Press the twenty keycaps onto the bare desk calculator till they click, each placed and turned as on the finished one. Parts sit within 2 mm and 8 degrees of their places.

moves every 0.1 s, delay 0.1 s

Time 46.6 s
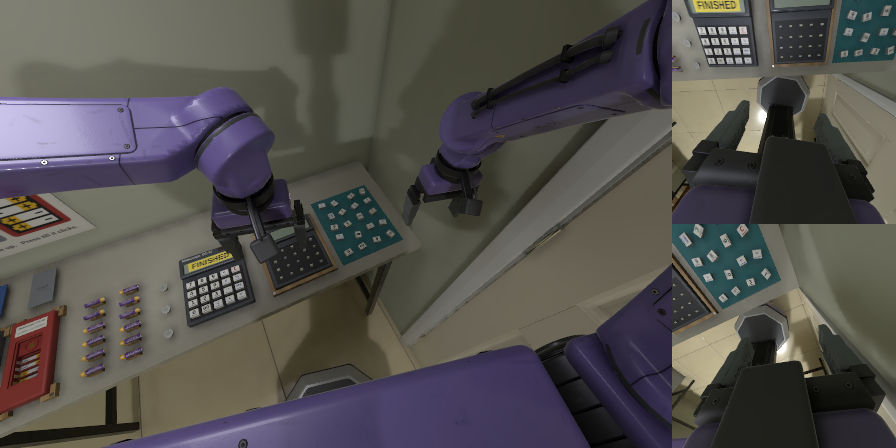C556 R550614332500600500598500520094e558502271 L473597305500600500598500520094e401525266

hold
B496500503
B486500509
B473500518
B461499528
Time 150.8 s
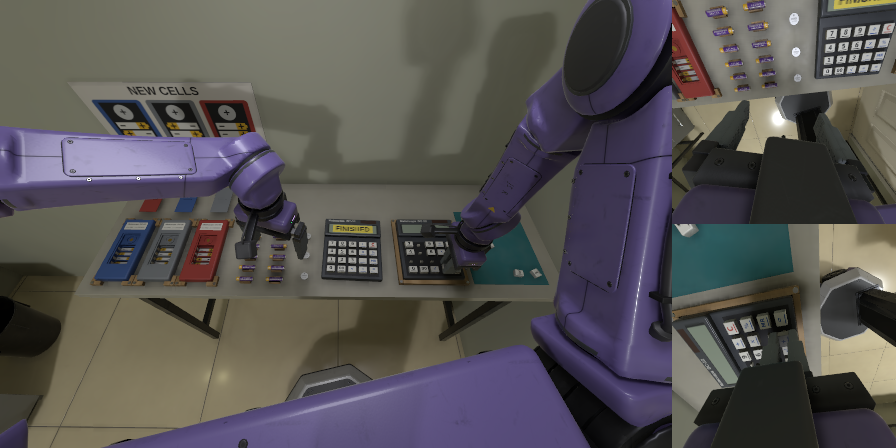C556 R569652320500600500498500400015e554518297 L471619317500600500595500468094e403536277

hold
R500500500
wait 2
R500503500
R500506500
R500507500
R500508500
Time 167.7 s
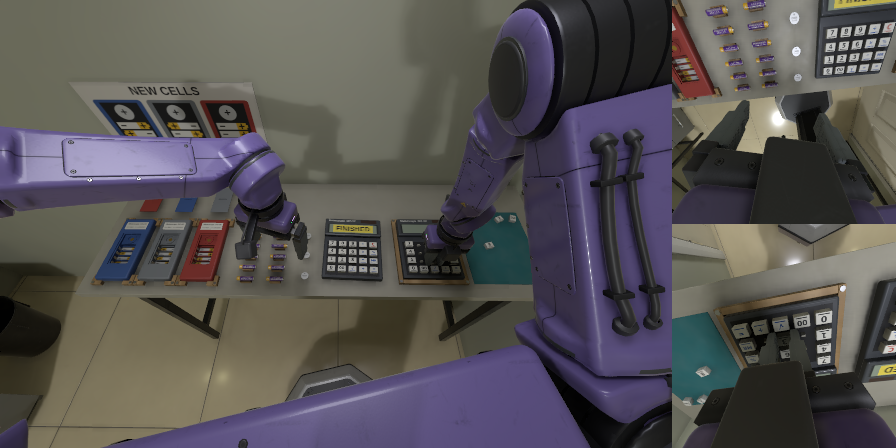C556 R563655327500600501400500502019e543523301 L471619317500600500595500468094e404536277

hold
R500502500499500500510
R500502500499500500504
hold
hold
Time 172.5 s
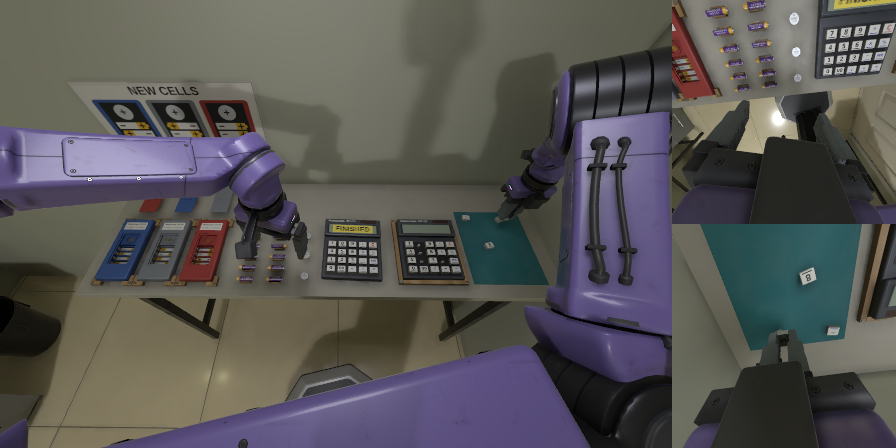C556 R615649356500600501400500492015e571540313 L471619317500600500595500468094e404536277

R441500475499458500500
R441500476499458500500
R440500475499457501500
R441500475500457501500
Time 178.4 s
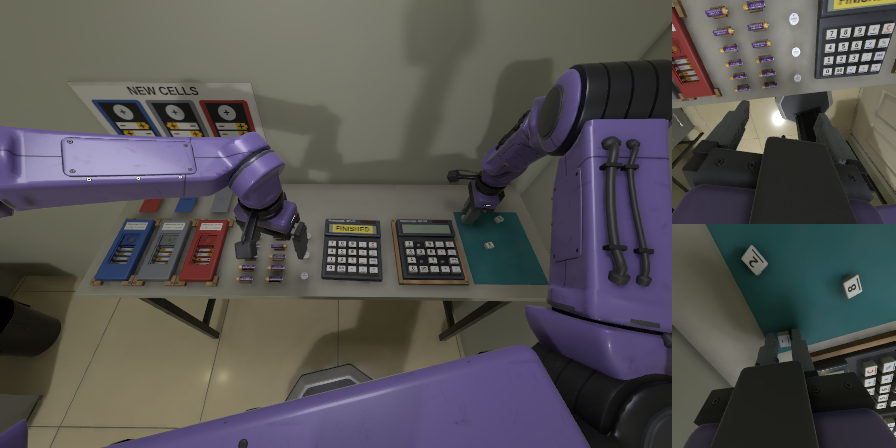C556 R597659364500600500483500401023e571542314 L471619317500600500595500468094e403535277

hold
hold
R500500500500500500477
hold
hold
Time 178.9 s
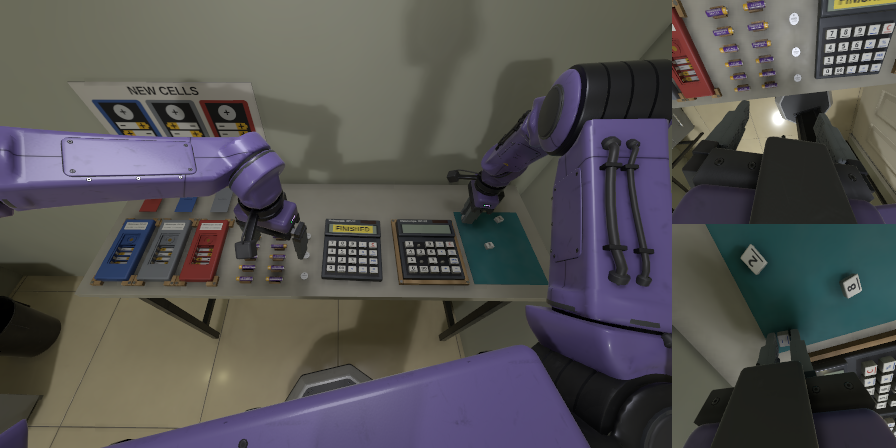C556 R597659364500600500483500401014e571542314 L471619317500600500595500468094e403535277

hold
R500499500
R500493500
R499486499
R496481494
R491480487500499500500
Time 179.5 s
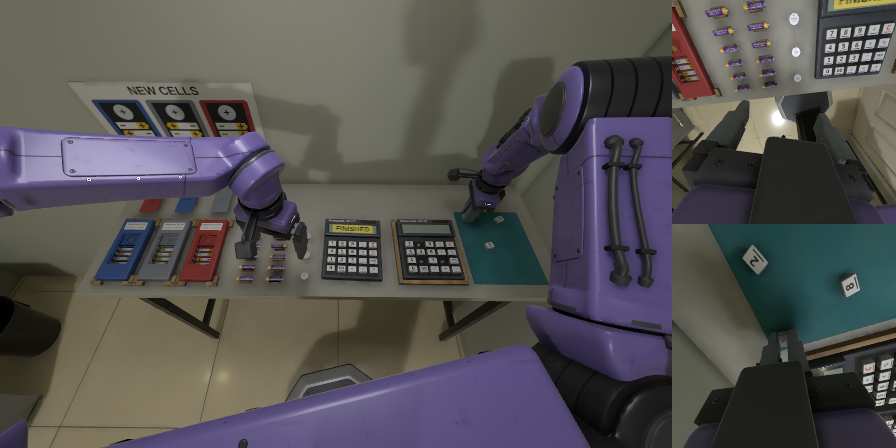C556 R597658364500600500483500401015e571540313 L471619317500600500595500468094e403535277

R482479474500497500500
R473479462499495500500
R468484454499494500500
R465491451499494500500
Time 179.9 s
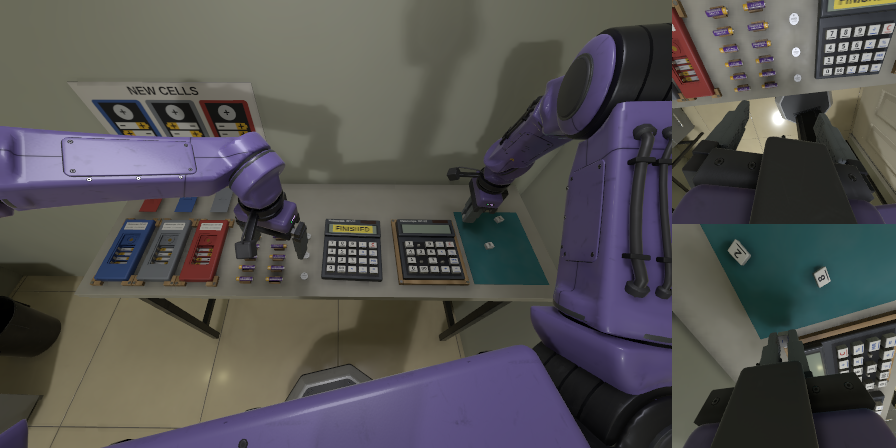C556 R591650356500600501486501401015e567530308 L471619317500600500595500468094e403536277

R465497450499494501500
R465500451499495501500
R468501454499495501500
R471501459500495500500
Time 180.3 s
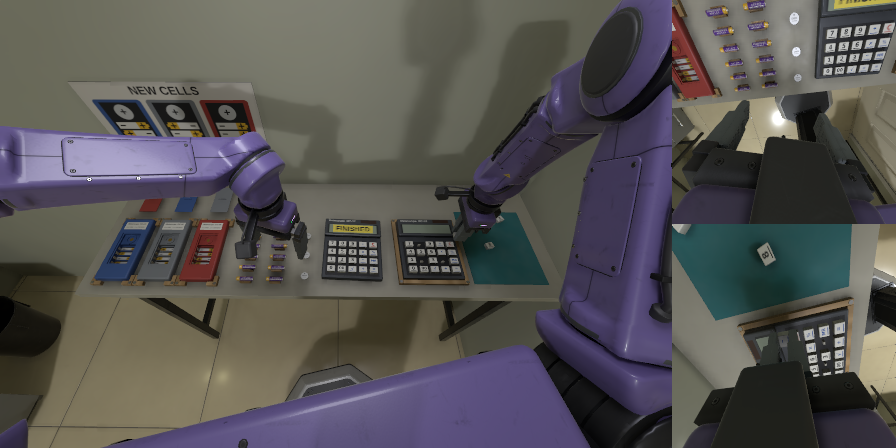C556 R579648339500600500493500400015e562521301 L471619317500600500595500468094e404536277

R478505469500496500500
R485509479
R492509489
R497507495
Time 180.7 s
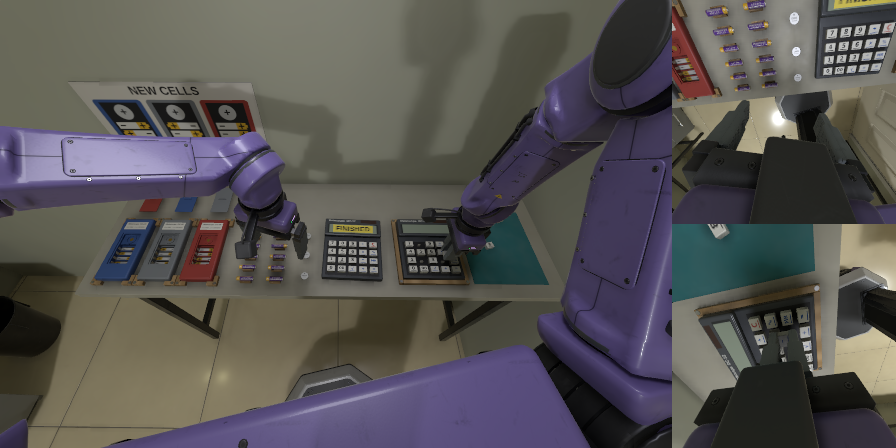C556 R571650328500600500498500400015e559517298 L471619317500600500595500468094e404536277

hold
R500502499
hold
hold
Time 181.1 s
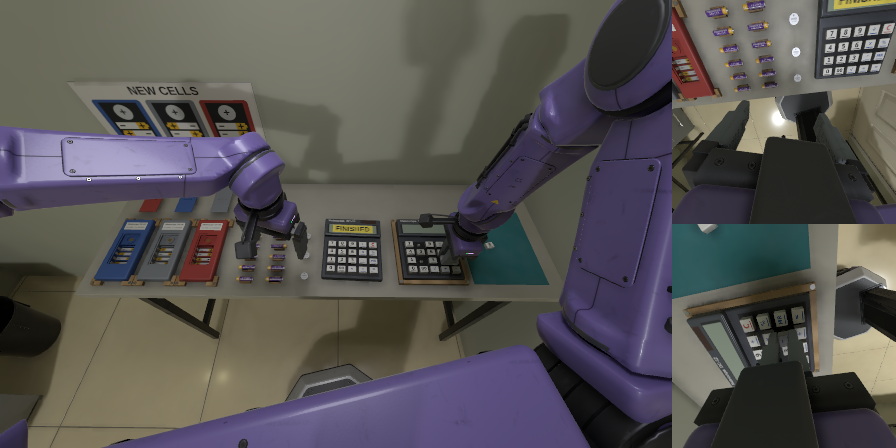C556 R570652326500600500498500400015e559518298 L471619317500600500595500468094e403535277

hold
R500503500
R500505500
R499505500
R500504500
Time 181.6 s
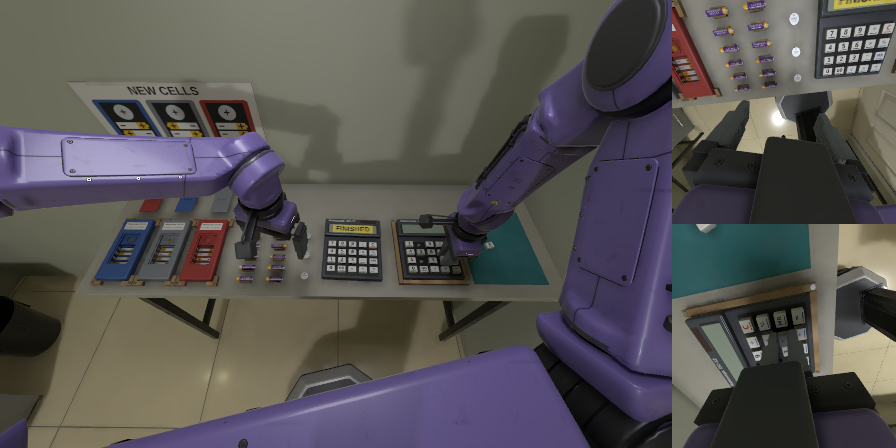C556 R570652326500600500498500400015e560519299 L471619317500600500595500468094e403535277

R500503500
hold
R500501500
hold
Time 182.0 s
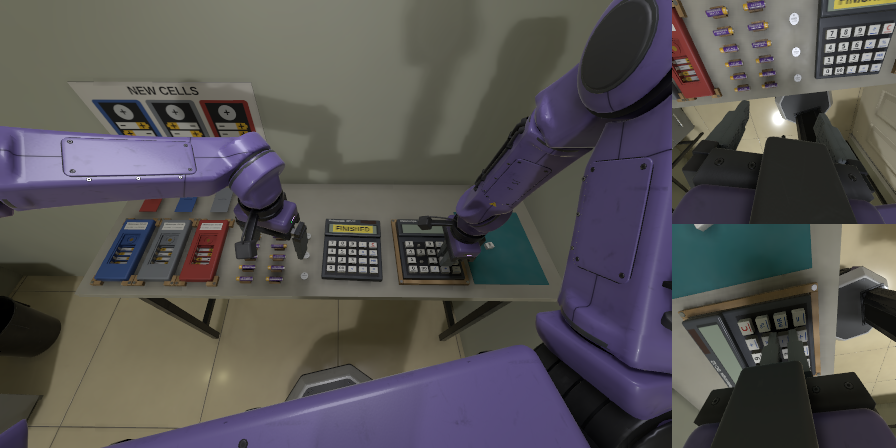C556 R570654326500600500498500400015e560520300 L471619317500600500595500468094e403535277

hold
R500500500500500500510
R500500500500500500508
hold
hold
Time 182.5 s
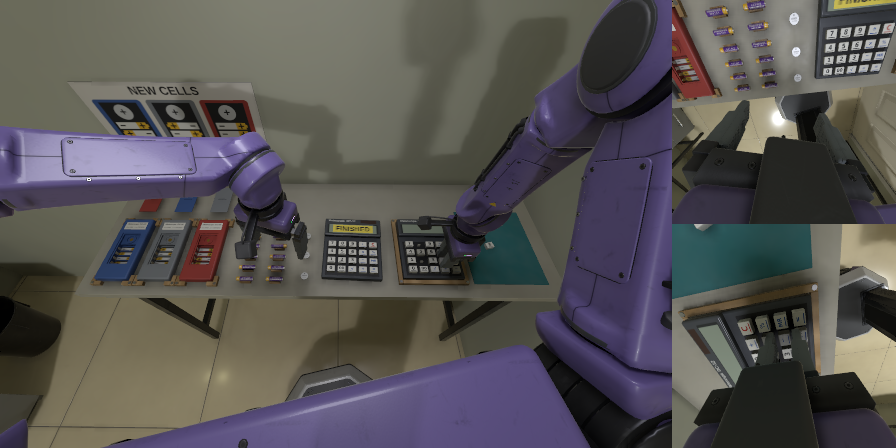C556 R570654326500600500498500400023e560520300 L471619317500600500595500468094e403535277

R500499500
R500496501
R500495505501500500500
R500496511502500500500
R500500513
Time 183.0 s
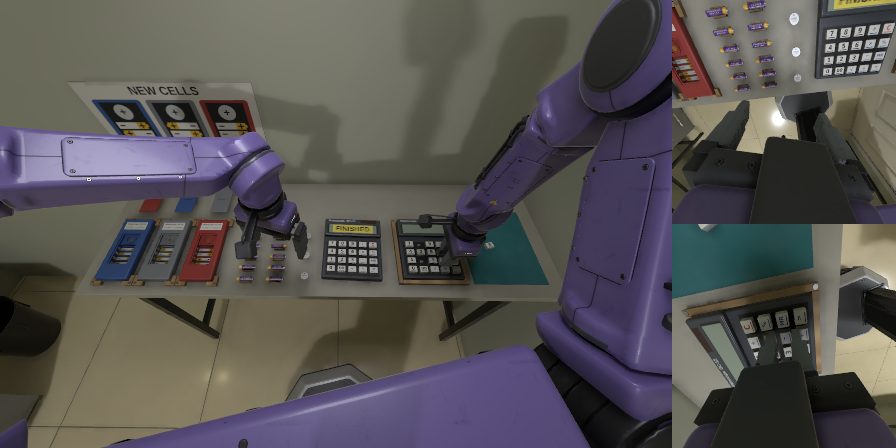C556 R570653327500600501498501400023e560519299 L471619317500600500595500468094e403535277

R500503511502500500500
R500506506
R500508502
R500508500
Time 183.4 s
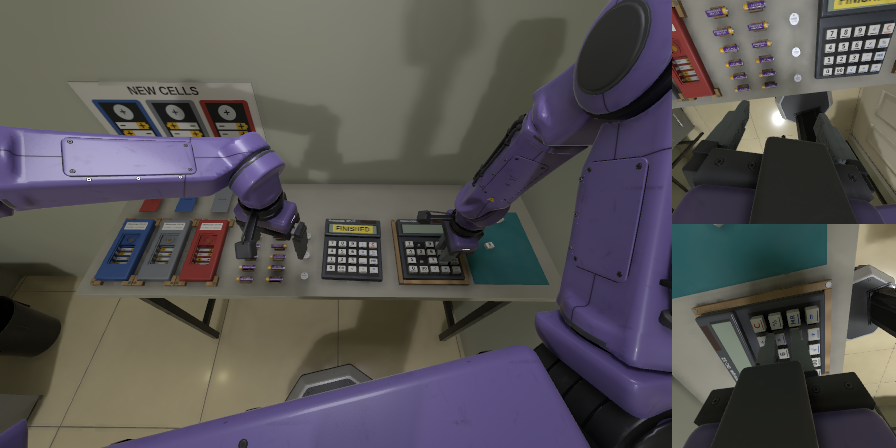C556 R570654331500600502498502400023e560520300 L471619317500600500595500468094e403536277

R500508500
hold
hold
R500501500
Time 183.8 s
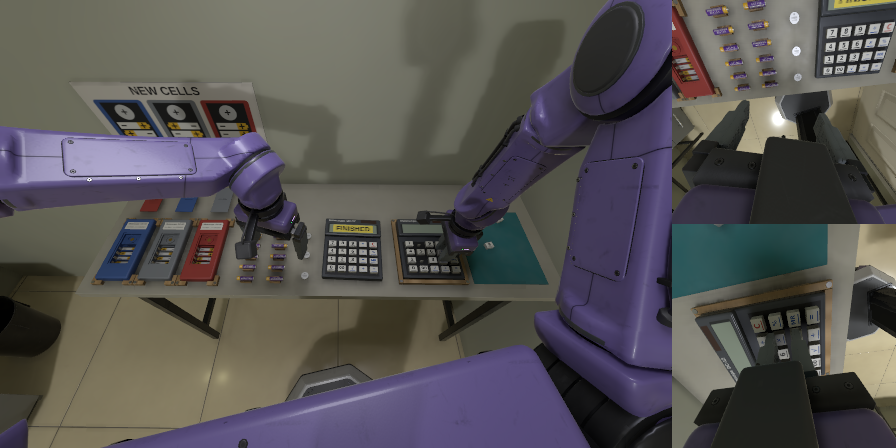C556 R570654331500600503498503400023e560521302 L471619318500600500595500468094e404536278

R501494501
R507488502500498500500
R516483504500497500500
R532486508500494500500
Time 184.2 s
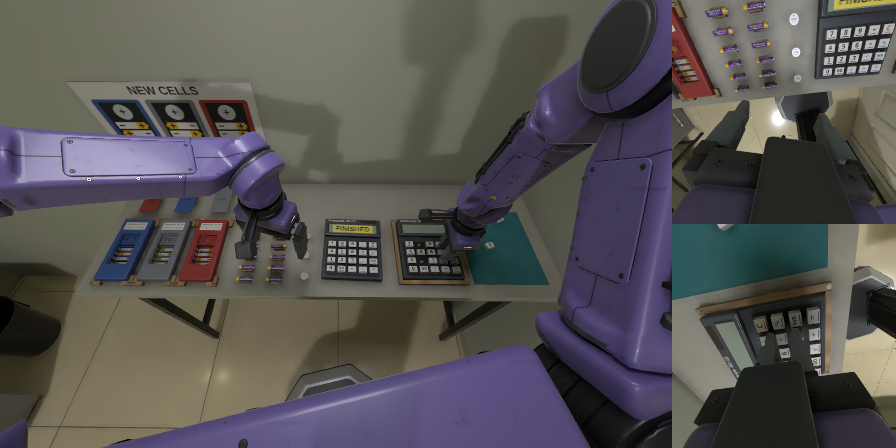C556 R571651331500600502499502400023e560519299 L471619317500600500595500468094e403535276

R548493512499491500500
R558498516499489500500
R562503516498489500500e542513504
R558511515499490500500
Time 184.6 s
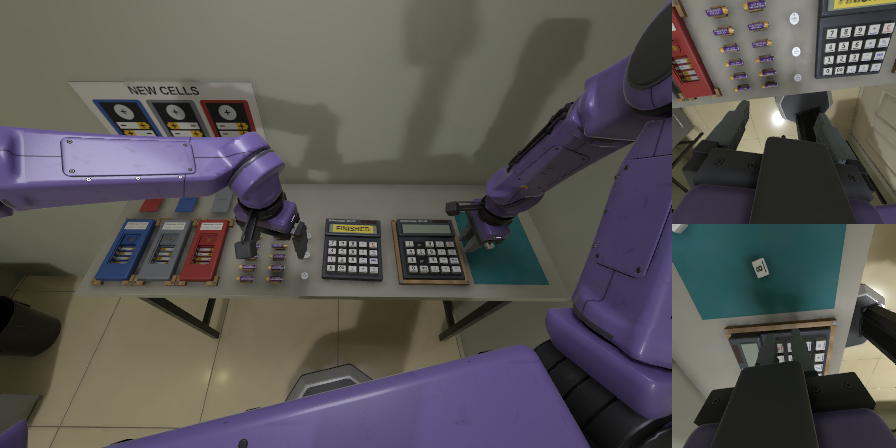C556 R587649335500600501510501400023e569519299 L471619317500600500595500468094e403535277

R552520513499491499500
R540523509500493499500
R527520507500495499500
R514515504
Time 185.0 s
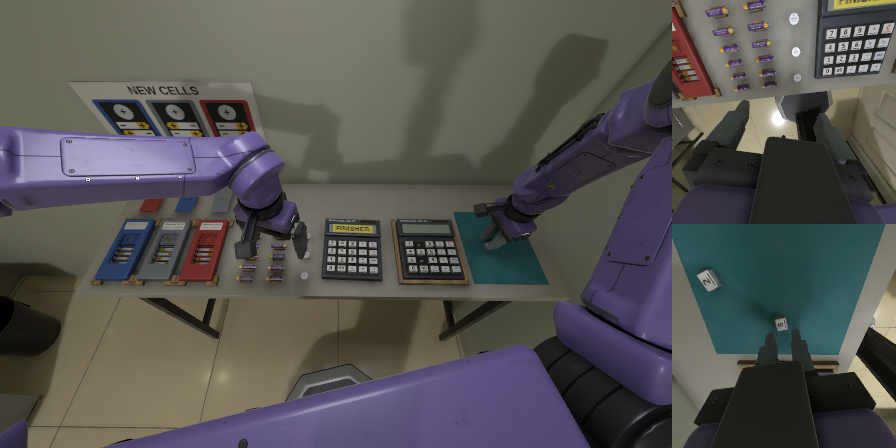C556 R604655340499600500520500402023e582527302 L471619317500600500595500468094e403535277

R505511502
R501507500
R499505500
hold
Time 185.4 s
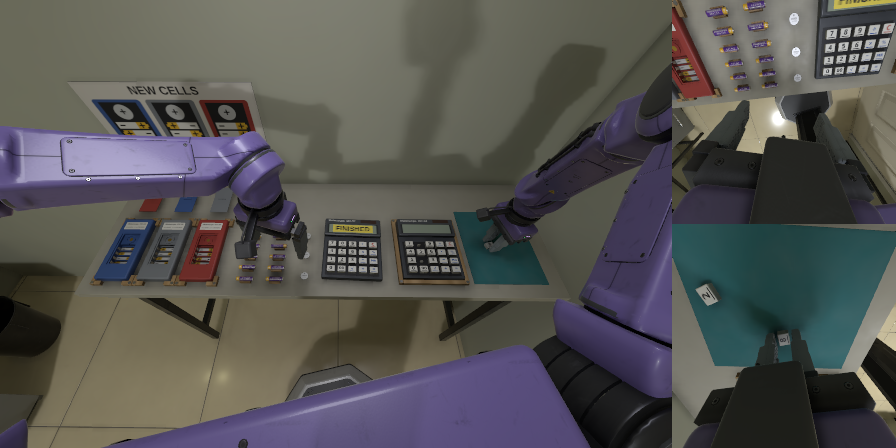C556 R607659340500600500521500402023e585531304 L471619317500600500595500468094e403535277

hold
hold
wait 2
R500500500500500500477
hold
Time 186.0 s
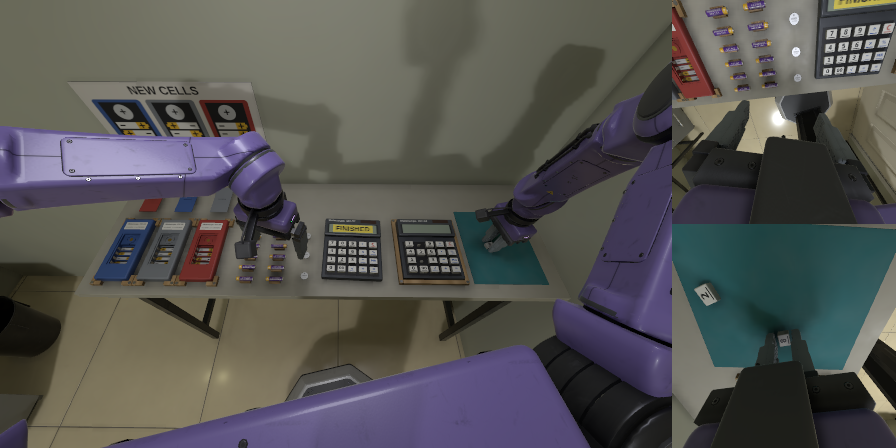C556 R606659340500600500521500402023e585532304 L471619317500600500595500468094e403535277

hold
hold
R500496499
R500489499
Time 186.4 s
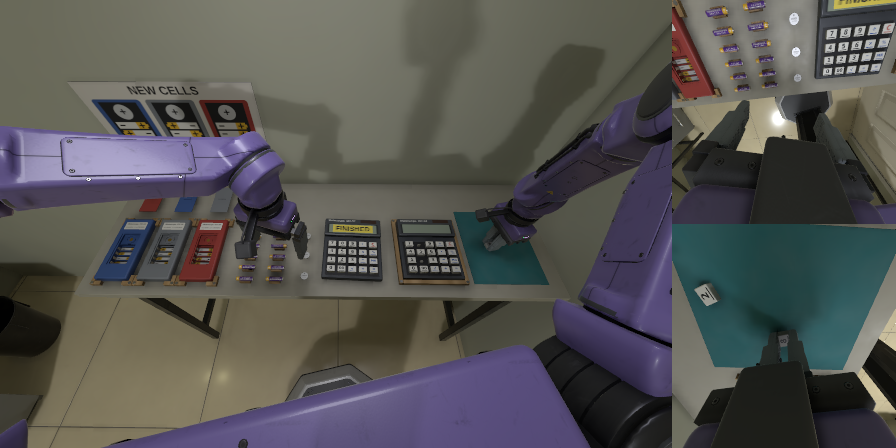C556 R606659340500600500521500402015e585532304 L471619317500600500595500468094e403535277

R496483499
R489480500500501500500
R474479499499503500500
R457478498499506500500
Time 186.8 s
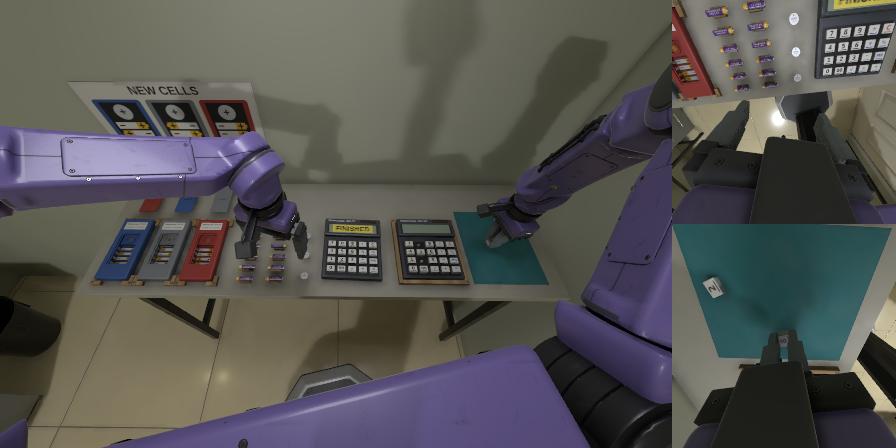C556 R604654340500600501520501402015e583528302 L471619317500600500595500468094e403535277

R443482498500507500500
R436489497500508500500
R434496496500509500500
R435499496500509500500
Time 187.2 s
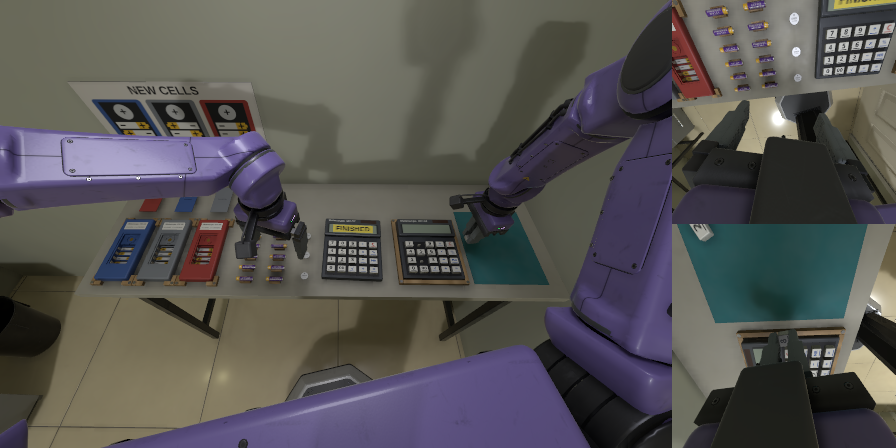C556 R585648340501600500512500401015e570521300 L471619317500600500595500468094e404535277

R437501497500509501500
R442500497500508501500
R452503498500506501500
R465507498500504501500
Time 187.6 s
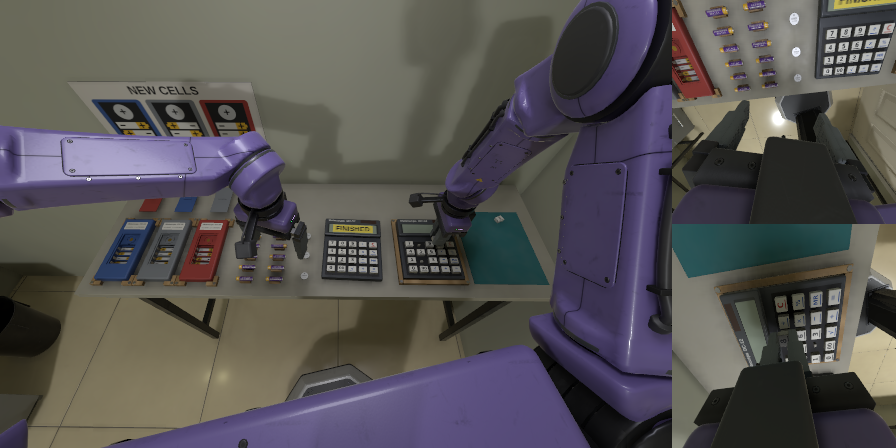C556 R564648339501600500501500400015e554520300 L471619317500600500595500468094e404535277

R479510499
R491508500
R497505500500501500500
hold
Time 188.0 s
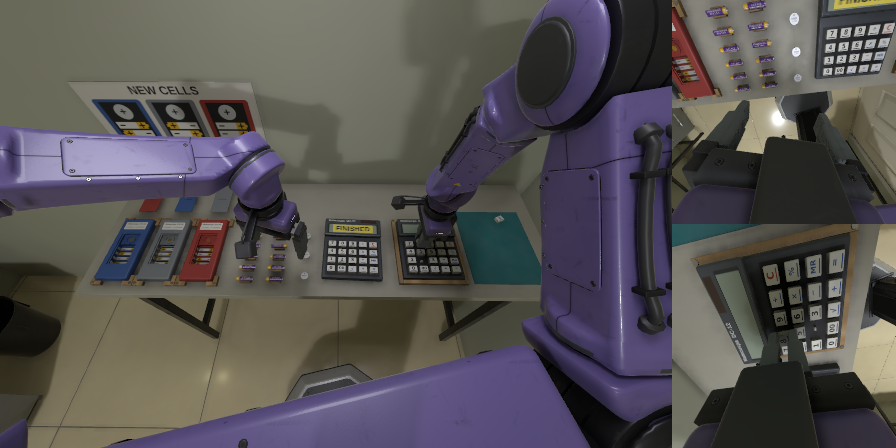C556 R556651338500600500499500400015e548521300 L471619317500600500595500468094e403535277

hold
R500500500
hold
hold
R500503500
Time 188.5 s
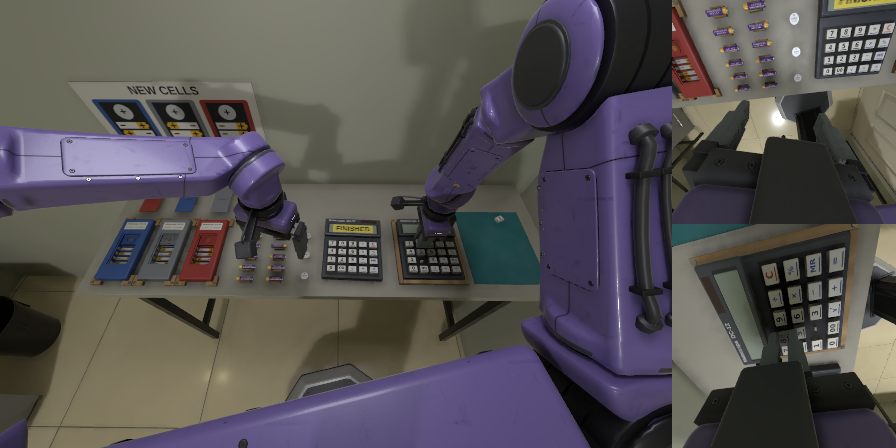C556 R556651339500600500498500400015e548522301 L471619317500600500595500468094e403535277

R500505500
R500506500
R500505500
hold
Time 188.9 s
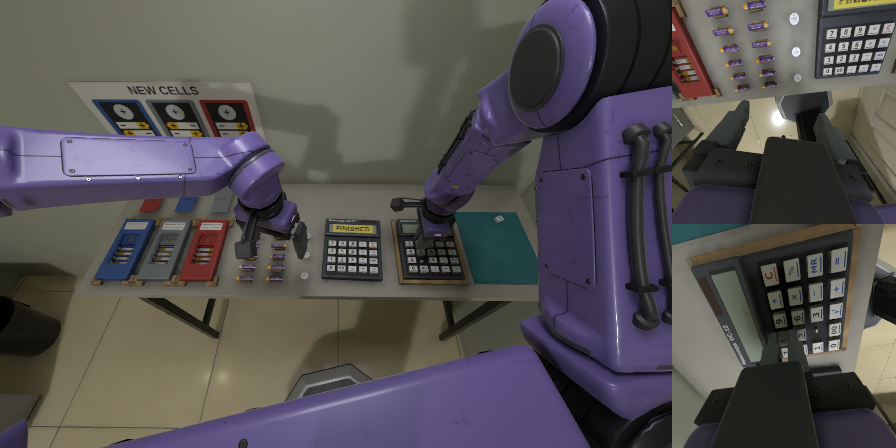C556 R556653338500600500498500400015e548523302 L471619317500600500595500468094e403535277

R500502500
hold
hold
R500500500500500500510
R500500500500500500508
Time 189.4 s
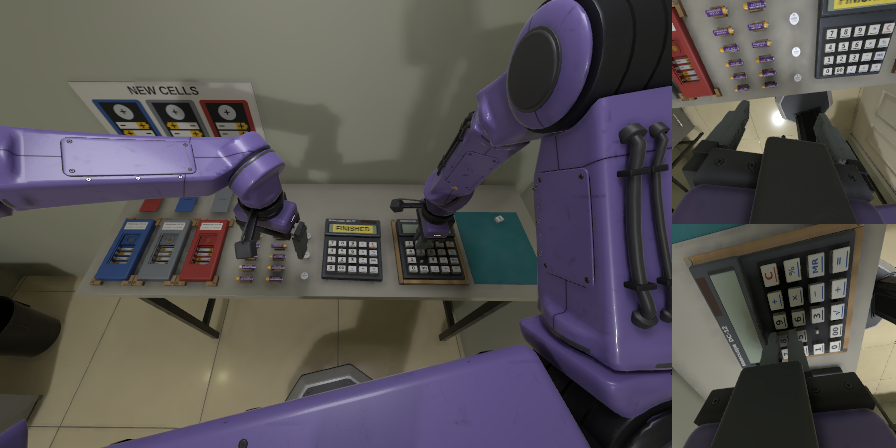C556 R556654339500600500498500400015e548523302 L471619317500600500595500468094e403535277

hold
hold
hold
R500498501
R500496503
